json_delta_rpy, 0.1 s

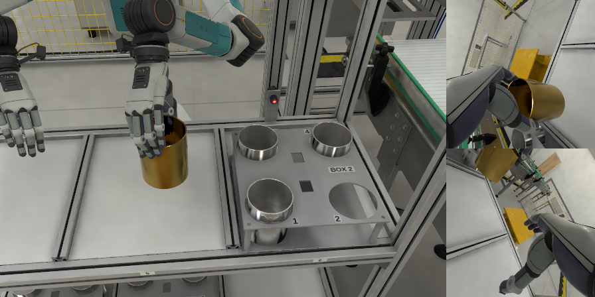R 630 -200 192, 23 -12 -97, 83 54 13, 93, tips 14 -22 116, 22 116 112, 4 117 116, -13 117 112, -28 113 90. L 698 79 241, 11 30 -95, -90 44 4, 88, tips 16 4 123, 21 -100 120, 4 -98 123, -12 -96 120, -28 -94 102. Camera 1269 150 733, -73 7 -68, 9 100 1

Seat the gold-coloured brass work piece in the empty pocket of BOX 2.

{"left": {"position": {"x": 4.4, "y": 23.0, "z": -0.2}, "rotation": {"roll": 0.2, "pitch": 0.0, "yaw": 1.0}, "grip": 0.79}}
